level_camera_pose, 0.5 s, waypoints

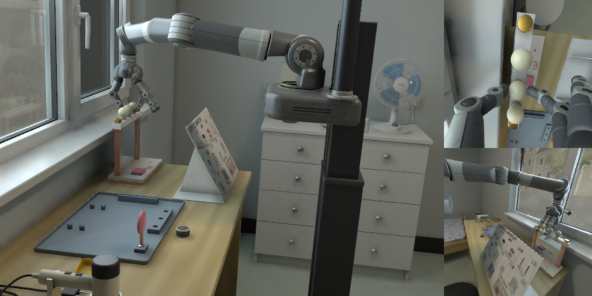R -353 379 2076, 0 100 0, 100 0 -8, 34, tips 0 -29 175, 30 110 169, 0 28 178, -30 109 169. Base. Camera 653, 1 25 97, 100 -5 0
R412595769500600500600500492034t500500500i500500500m500500500r500500500 B500500500

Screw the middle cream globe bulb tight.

R412595769501600500572500431019t500508498i500489506m500486496r500489507
